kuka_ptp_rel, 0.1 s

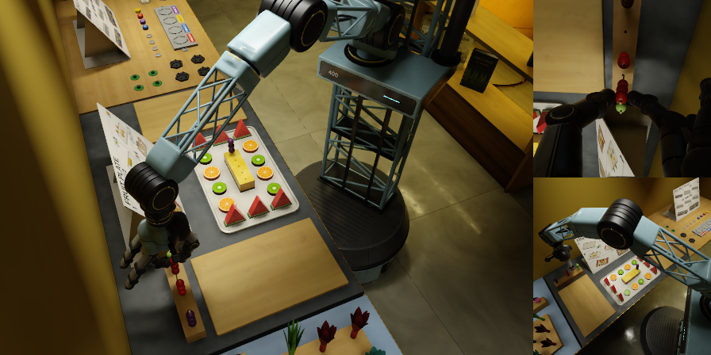R joints -2 59 -8 63 8 59 22, 924 -35 151, 0 0 -100, 87 -49 0, 15, tips 0 -21 176, 30 113 166, 0 17 178, -30 113 167. Torso joints 575. Base. Camera 1249 510 1129, -52 -41 -75, -62 79 0

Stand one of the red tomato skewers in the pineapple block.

PTP_REL {A1 -0.31, A2 -1.50, A3 -0.06, A4 1.55, A5 -0.07, A6 -0.04, A7 0.14}
GRIP(0.6)
